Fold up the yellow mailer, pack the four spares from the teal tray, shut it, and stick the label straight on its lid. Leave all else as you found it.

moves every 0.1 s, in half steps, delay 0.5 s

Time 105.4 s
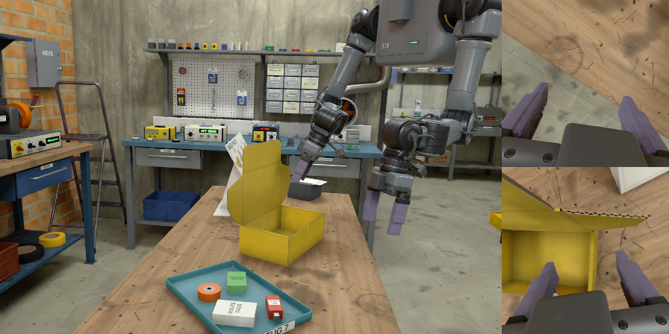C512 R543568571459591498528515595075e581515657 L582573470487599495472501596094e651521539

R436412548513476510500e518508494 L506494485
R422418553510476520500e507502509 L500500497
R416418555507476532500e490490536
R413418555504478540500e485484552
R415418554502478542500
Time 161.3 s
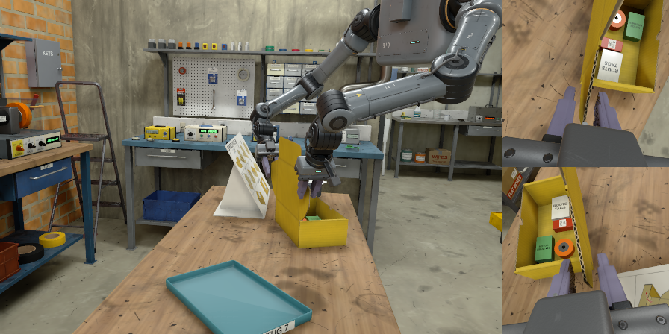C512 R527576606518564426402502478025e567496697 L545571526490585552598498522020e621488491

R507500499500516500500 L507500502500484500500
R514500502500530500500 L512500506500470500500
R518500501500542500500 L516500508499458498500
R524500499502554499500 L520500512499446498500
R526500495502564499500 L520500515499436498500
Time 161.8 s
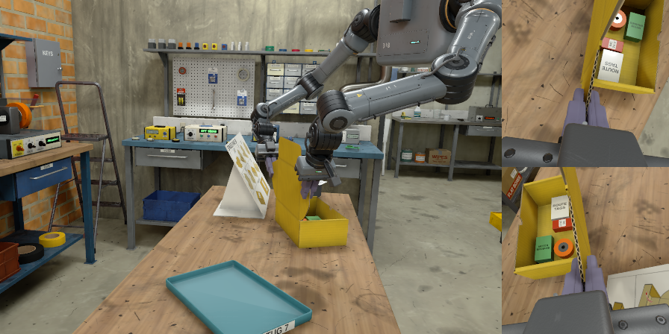C512 R527576606517565426402502479007e567496697 L545571526489585552597498523007e621489491

R529500488500572500500 L522500521499428498500
R528500483500576500500 L520500525499426498500
R525500480500576500500 L517500528499424498500
R521500478503576500500 L511500530497424500500
R517500476503574500500 L506500531497428500500
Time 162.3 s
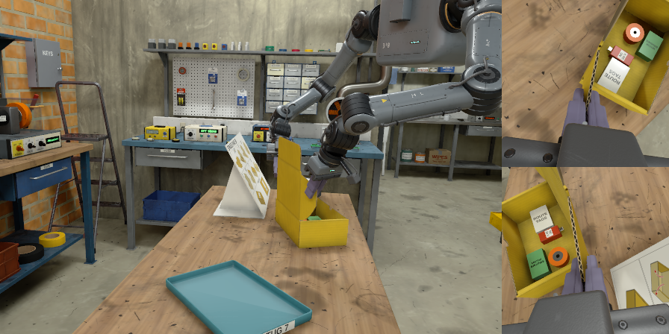C512 R531576606489566425401502517007e583499707 L549571528472586543582498558007e637494487

R517500476501568502500 L502500529497434500500
R513500477503558500500 L498500527497444500500
R511502481503550500500 L497500522498452501500
R510502487499536506500 L501502517499466506500e486498498
R512506493497522512500 L507506515497480512500
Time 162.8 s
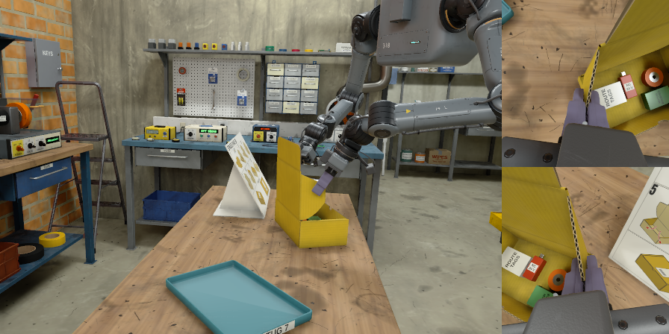C512 R538575602443567452436501577007e614509702 L553571534452587513524499597007e657504492

R516512498496510524500 L514512512496490524500
R520516502493502531500 L523516510493498531500
R521520504491500535500 L529520505491502535500
R519522505492500539500 L529524505490502539500
R519522505492498539500 L526526505490502539500
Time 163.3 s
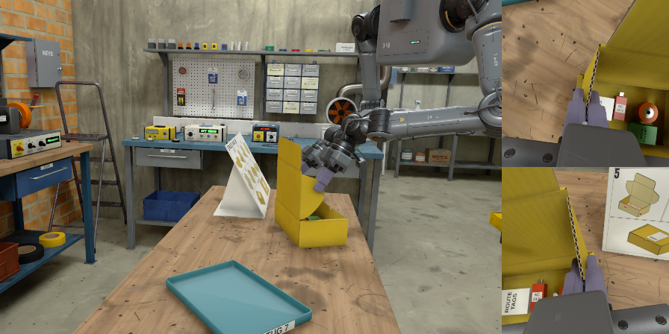C512 R541576598426564482477501597007e631518675 L554571540449585489479500598007e658509500

R517522505493498536500 L522526503490500536500
R511518501494500528500 L517520502492500529500
R507512499496500518500 L511516501495500519500
R503506500499500508500 L506508501497500510500
hold
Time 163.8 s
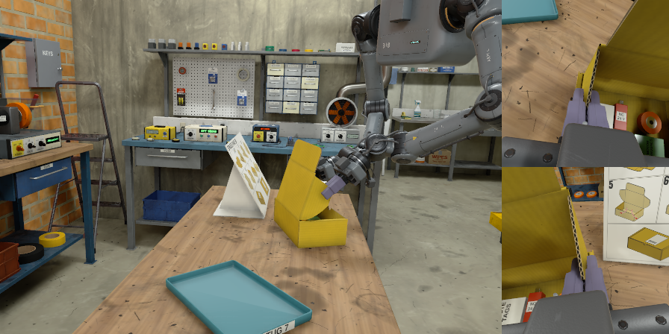C512 R546580599409536480479500598007e635518672 L560576542425564483477500597007e655504493

R500500500
hold
L501502502501500502529
hold
hold
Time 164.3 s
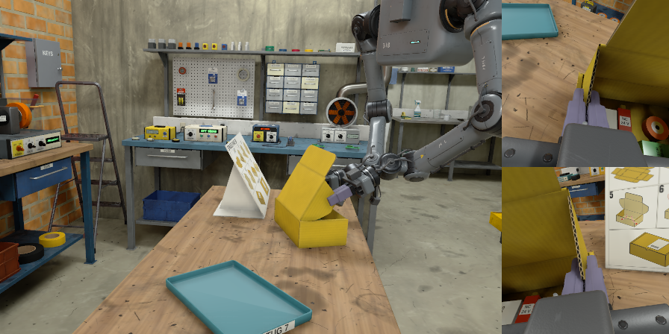C512 R549584599404517478477500597007e635519664 L564580542414548480478501598007e657510501

hold
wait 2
L500498500
L514492499e501496492
L533482500
L545468496498502497500
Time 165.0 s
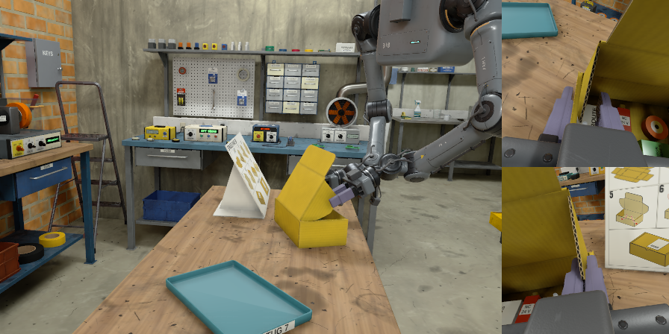C512 R548584599404518478478500597007e635519665 L564580542414547480478500598036e657510501

L548458493495508497510
L522448486485528487500
L488442479472552477518
L467438475466562473500e481388391
L467442477469560473500e479386408
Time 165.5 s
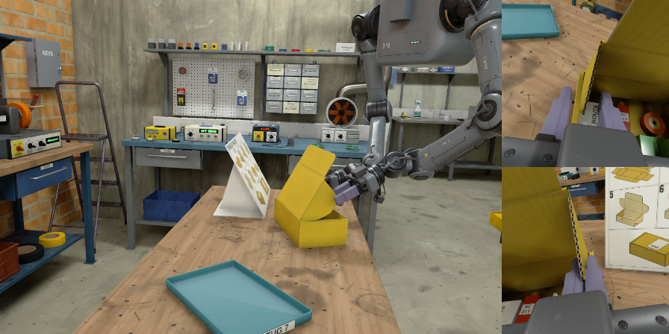C512 R548584599404518478478500597007e635519665 L568577542414547481478500598036e658509499

L467446477472556474508
L472450477472554474500
L472450474472554474508
L472448474472556474500
L471446469471556472500
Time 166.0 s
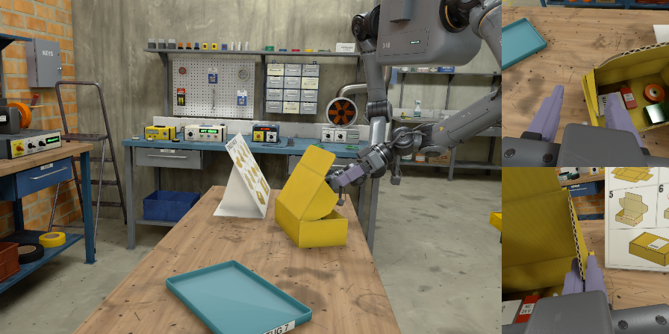C512 R549584599404518478478500597007e635519665 L570564538419558498512519597054e660491479

L472448474469556471506e418444493
L470450485471554472500e401450506
L467462513474544477500
L464484561486524485500
L462502598497506492500
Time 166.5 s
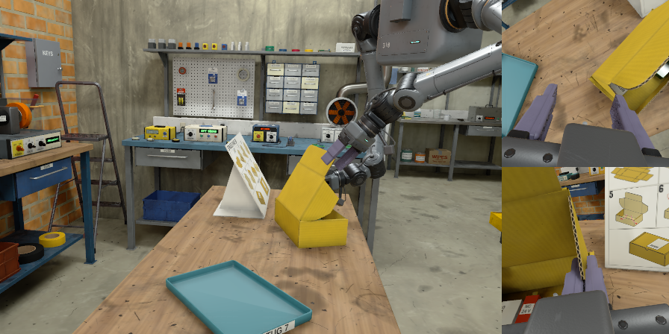C512 R549584599404518478478500597007e635519665 L561548532442579519567534565070e653468466

L463512615
L462512621500500497500e398524574
L465514621e404520582
L479514603500502497500
L507518573502502493500
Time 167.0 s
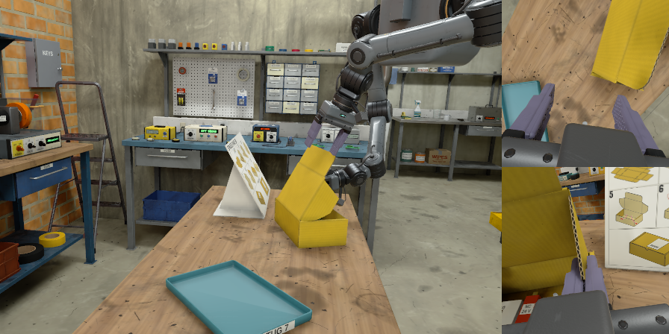C512 R549584599404518478478500597007e635519664 L553540538465592519591529529076e629459469

L530524542501502492500
L546532523503502490500
L548542513503504490500
L543556510503504490500
R497498500500502500500 L531564507502502493500
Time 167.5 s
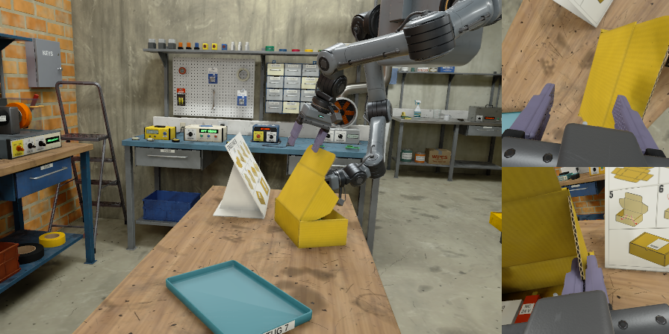C512 R549584599404518478478500597007e635519665 L546543568468593520592526529076e604465489

L515566503e512526506
L504560499498500501497
L496550495498500504500
L500532497
R498496501 L507502499499500498500
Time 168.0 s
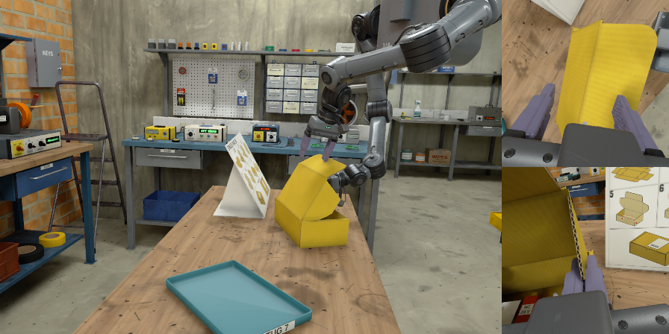C512 R549584599404517478477500597007e635519664 L556554574476594522595518527075e604472492

L510486500500500497504
L504490499
hold
hold
hold
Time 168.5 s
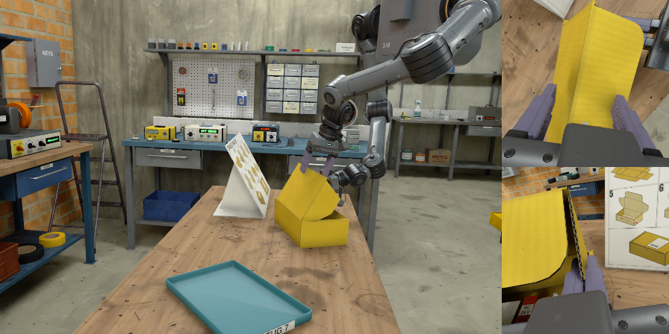C512 R549584599404518478478500597007e635519664 L557565574475594522594518527072e606477494

hold
hold
R500498500500500500524
hold
hold
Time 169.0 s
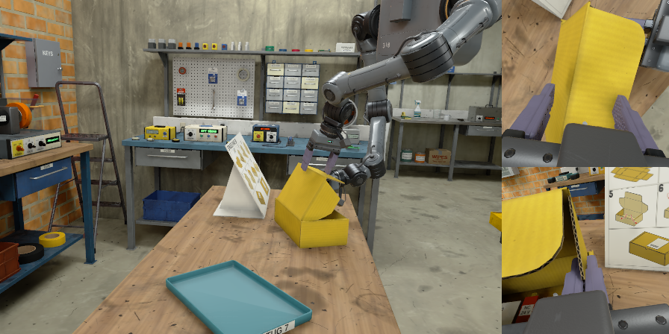C512 R549584599404518478478500597007e635519664 L558563574477595522595517527075e606477494

hold
hold
hold
hold
hold
R507500502
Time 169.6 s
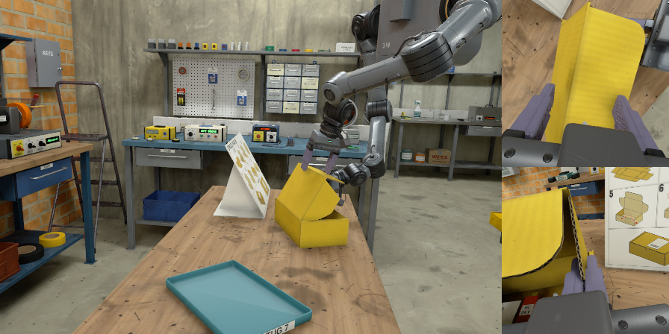C512 R549584599404518478478500597013e635519665 L558563574477595522595517527075e606477494

R525496506
R543492512500498500470e517494525 L499500498500500500500
R556492520500496497500
R547496524508488484500
R523508523515476460500
R503516520517470451500
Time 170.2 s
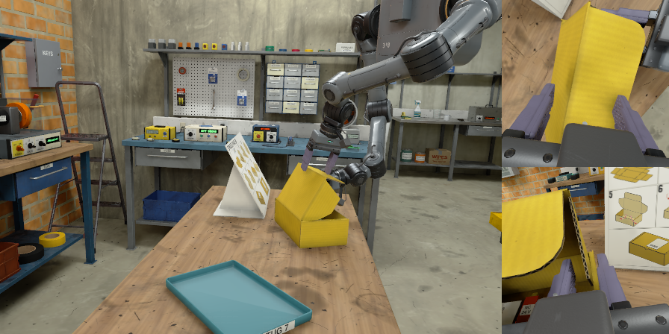C512 R550584599404518478478500598031e635519665 L558563574477595522595517527076e606477494

R497518512514474459500
R497522505509484475500
R493528501504494489500
R492532496
R493528495
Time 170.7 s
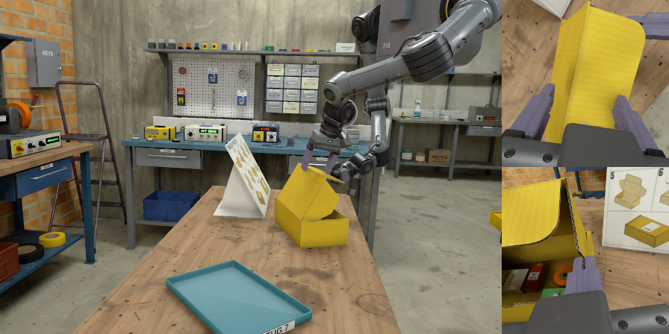C512 R560584605413538469466499594000e638515681 L558563574477595522595517527076e606477494

R493520498
R497512500
R497510500
hold
hold
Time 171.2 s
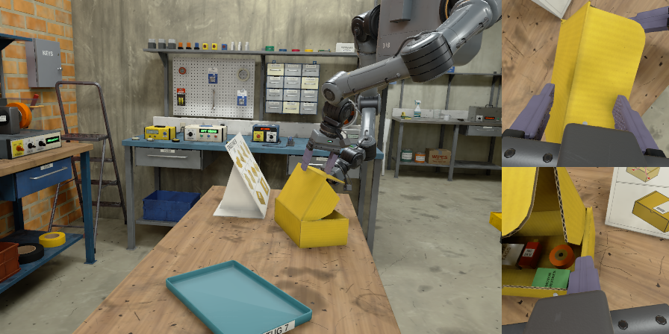C512 R559591606424553463457500590000e632513691 L558563574477595522595517527076e606477494

R498504501
R500498503
R498498504
R498502507
R497508505
R498512504 L500504500500502500488
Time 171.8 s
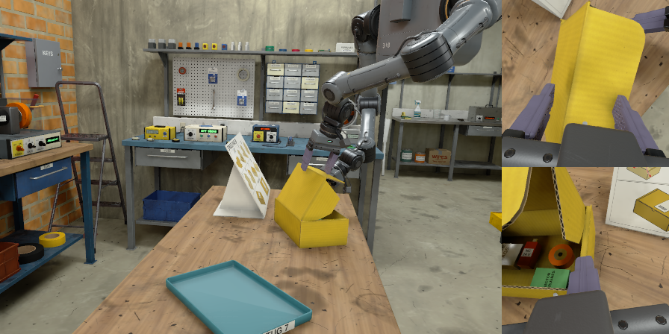C512 R558592605423552463457501590000e632513690 L558563574477595522595517527076e606477494

R498512504 L502516503502502496500
L507532505501500492500
L507544505500498497500
L501548504498498504500
L498550504
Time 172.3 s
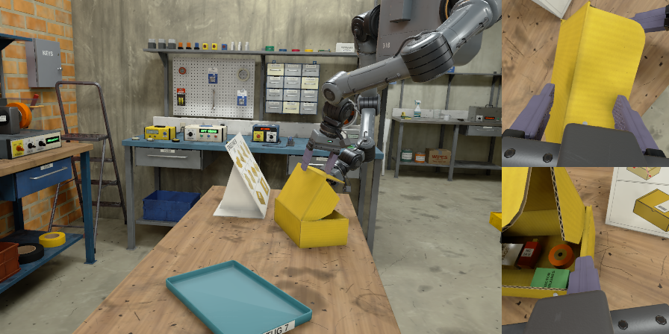C512 R558591606424553462456501590000e631513691 L558563574477595522595517528076e606477494

L493550501501500502500
L493550501500500503500
L496552498498498507500e506518511
L504548502496494518500
L514538502494492525500
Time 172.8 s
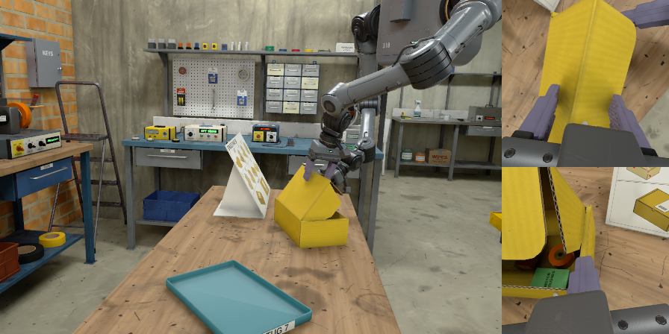C512 R558592606423552462456501590000e632513691 L559573575479595522595514528064e607481496

L529522508
L537506512502500499506
L544496517504502489500
L545494518505504483514
L541506516507508474500
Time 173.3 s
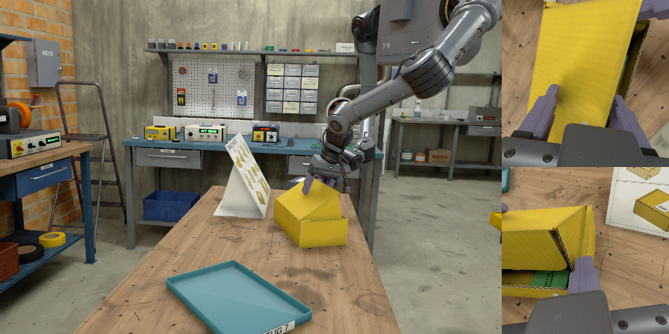C512 R558592606423552462456501590000e632513691 L559585575470593520593524530065e609486499

L534520511510510464500
L522532508509508470500
L515538506505506481500e486506524
L514542505
L514550505
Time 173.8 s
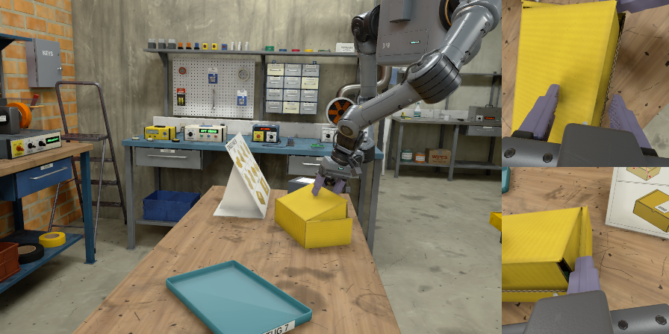C512 R558592606423552462456501590000e631513691 L568585577474594521594520529072e613489497

L514550505504502489500
R502500503500500500500 L502500503500500500500
hold
hold
L500502503
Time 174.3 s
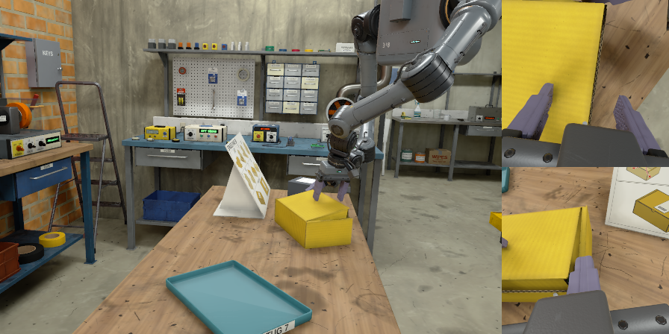C512 R558592606423552463457501590000e632513691 L571588578488596525597506525079e611489501

hold
L500504503
L500506503
L500510503
L501514504
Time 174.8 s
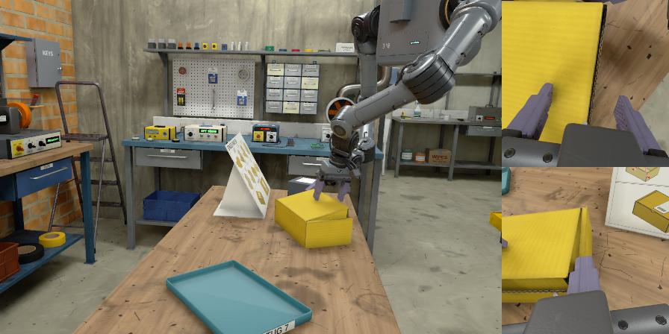C512 R558591606423552462457501590000e632513691 L571588578486596523596508525080e611489500

L502518503
L502522503
L502526503
R500500503500500500500 L501500502500500497500
L501498502502500496500
hold
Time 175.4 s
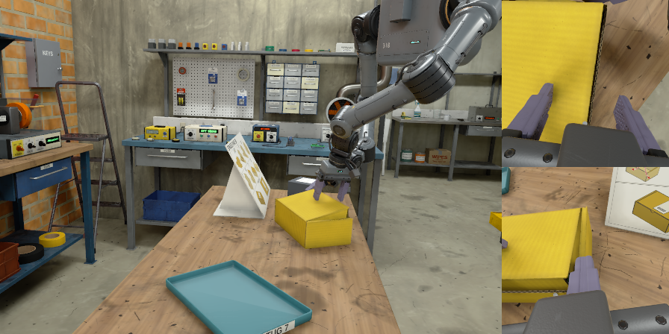C512 R558591606423552462457501590000e632513691 L571588578486596524596508525079e611489500

hold
hold
hold
R504508505 L486502498501492504500
R507514505 L472502494500484513500
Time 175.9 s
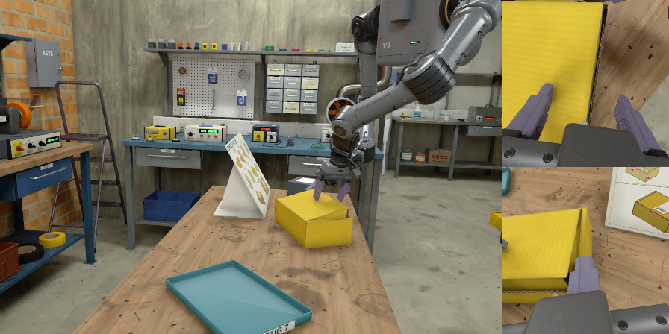C512 R558591606423551462457501590000e632513691 L571588578485596523596509526080e611489500

R508514507 L470502491500486513500
L475502491
L479502493
L485500497
L490492497
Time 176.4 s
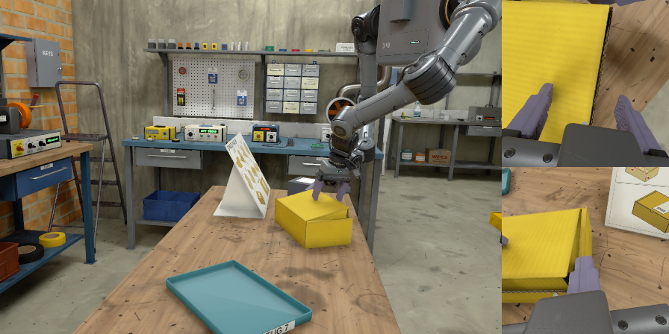C512 R558591606423551462457501590000e632513691 L569588578482596523595511530080e612490500

L494478499
L492466499
L489460496
L483452495e487476487
L481448495e484472490
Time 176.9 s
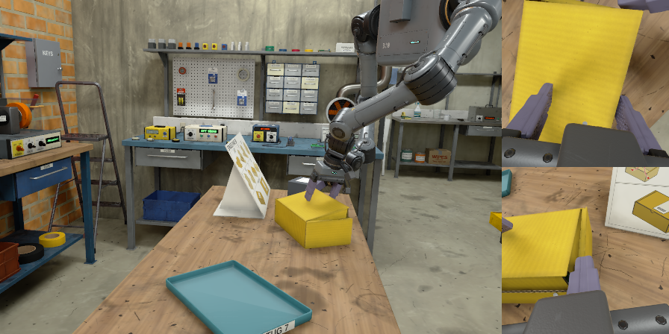C512 R558592606422550462457502590000e632513691 L563589576477595522593514534080e612490500

L479446496e485474491
L479448496e485476491
L474450493e484474492
L471454492
L474460493
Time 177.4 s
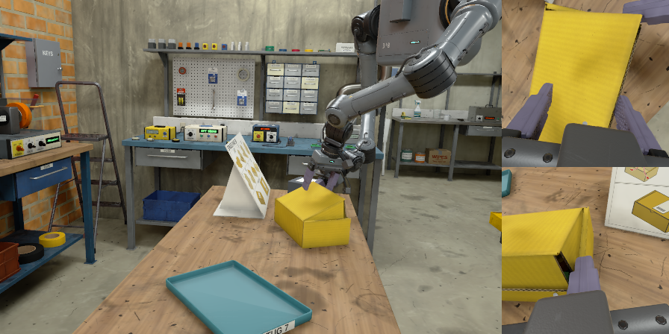C512 R558592606422550462457502590000e632513691 L560578575477595522593515534080e610486497

L481468495
L490482497
L497494500
hold
hold
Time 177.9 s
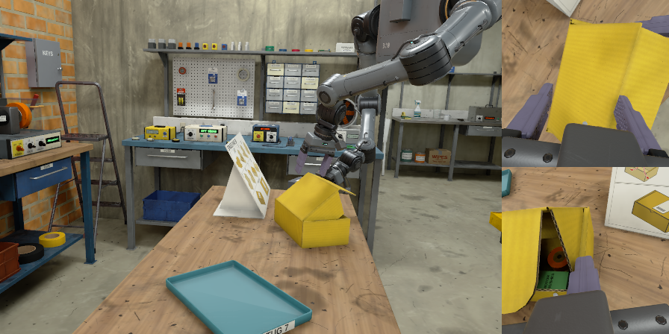C512 R558592606422550462457502590000e632513691 L553564572477595522593515534080e606479495

hold
hold
L504502502
L505502503
L505502503
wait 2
L518504494519490495464
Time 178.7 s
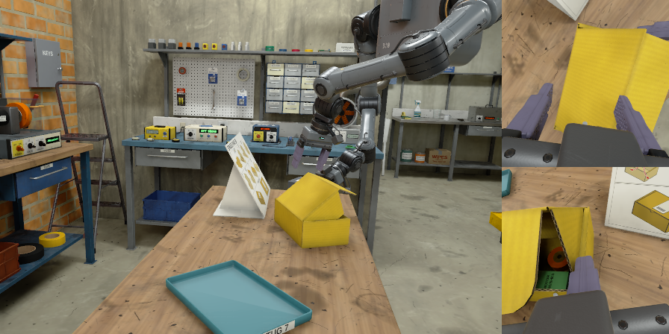C512 R558592606422550462457502590000e632513691 L551561572477595522593515534080e605476495

L536506484540480489500
L552508472556474484500
L556506471566470481500
L560504466572466479500
L560502463575466479500
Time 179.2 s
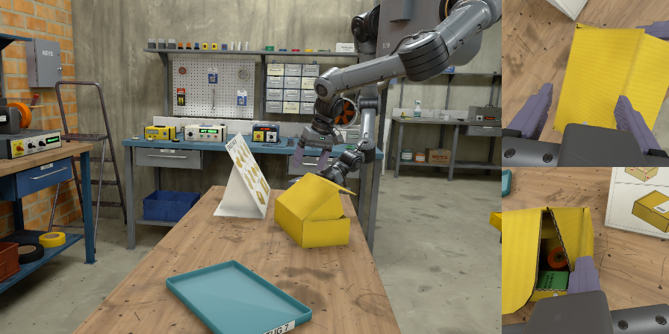C512 R558592606422550462457502590000e632513691 L551561572477594524593514535080e605477495

L559502462575466479500e609512473
L558500460575466479500
L556500458575466479500
L558500457575466479500
L555500457575466479500
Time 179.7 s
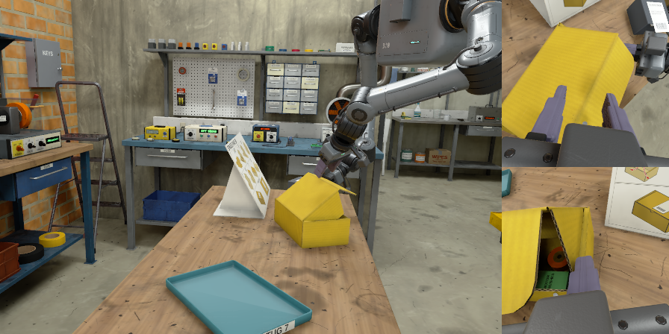C512 R558592606422550462457502590000e632513691 L565562564479572567579472555044e632482479

L551502455572466479500
L545516460566470481500
L533534471555476485500
L515560493531484491500
L497578515512494496500
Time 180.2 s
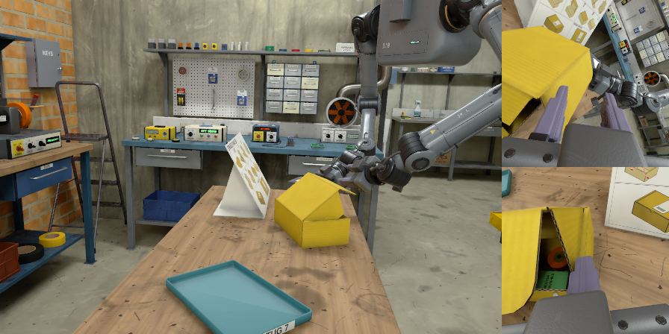C512 R558592606422550462457502590000e632513691 L580562553463520591552424538044e658488477

L479554534
L469520547
L472502545
L477498538499500498460
L487498523499500498460
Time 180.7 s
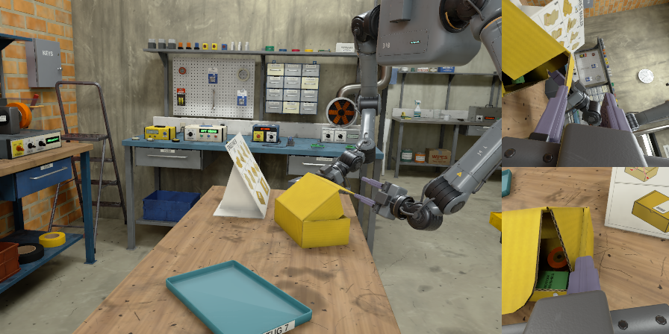C512 R558592606422550462457502590000e632513691 L588571545444486582535407508044e669502490

L497500510500500500460
hold
L503500500500500500466
hold
hold
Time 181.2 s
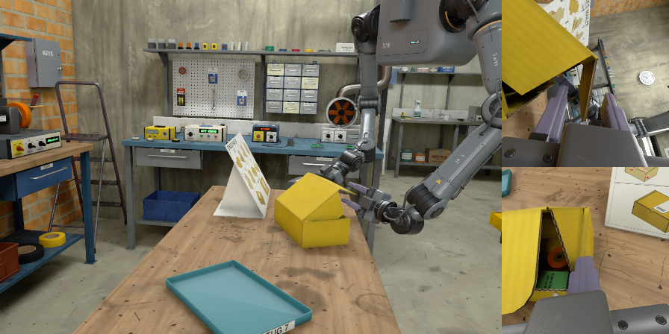C512 R558592606422550462457502590000e632513691 L581575555445486582535407508044e661508499

hold
L500500500500500497500
L496490498503500485500
L490476497508500471500
L483466495512500460500
